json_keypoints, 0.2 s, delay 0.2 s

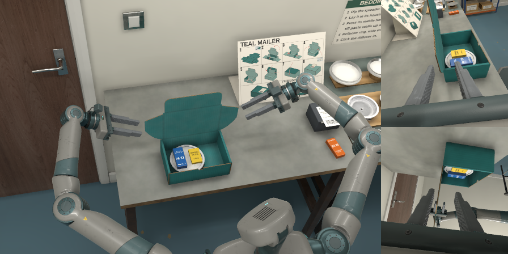R 703 -165 199, -1 88 -47, -100 -1 0, 44. L 699 284 200, 0 -88 -47, -100 -1 0, 45. Base. Camera -414 402 1623, 60 -18 -78, -23 -97 5
{"right": {"points": [703.6, -270.4, 256.2, 734.9, -164.5, 199.2, 670.6, -165.0, 199.4]}, "left": {"points": [698.6, 390.0, 255.9, 666.7, 283.8, 199.7, 731.5, 284.2, 199.5]}, "base": [0.0, 0.0, 0.000]}

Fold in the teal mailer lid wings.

{"right": {"points": [703.5, -270.3, 256.2, 734.8, -164.5, 199.2, 670.5, -164.9, 199.4]}, "left": {"points": [708.1, 346.9, 256.4, 676.1, 240.8, 200.2, 740.9, 241.1, 200.0]}, "base": [-0.1, 0.0, 0.000]}
